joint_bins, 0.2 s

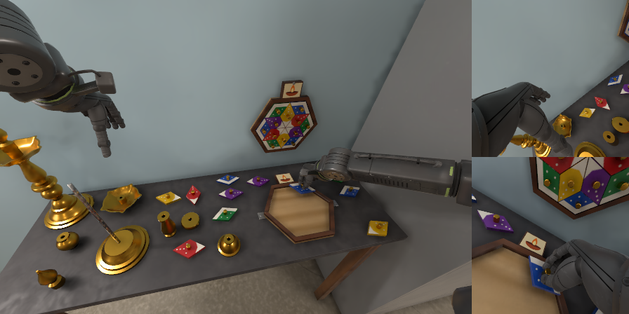R joints 97 73 -119 107 54 -46 70, 523 -362 42, -3 12 -99, 96 -26 -6, 7, tips 12 30 104, 20 49 106, 5 49 105, -9 34 51, -18 34 46. L joints 140 43 -115 113 93 -71 67, 503 139 342, 0 0 -100, -100 1 0, 81, tips 13 10 103, 18 -89 104, 3 -90 105, -11 -90 102, -24 -88 86. Torso joints 624. Base. Camera 142 -26 554, 74 -18 -65, -23 -97 0

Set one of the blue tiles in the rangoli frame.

126 127 128 126 127 130 129 0 128 128 128 128 128 128 128 128 128 128 128 128 128 128 128 128 128 128 128 128 128 128 255 128 128 128 128 128 128 128 128 128 128 128 128 128 128 128 128 128 128 128
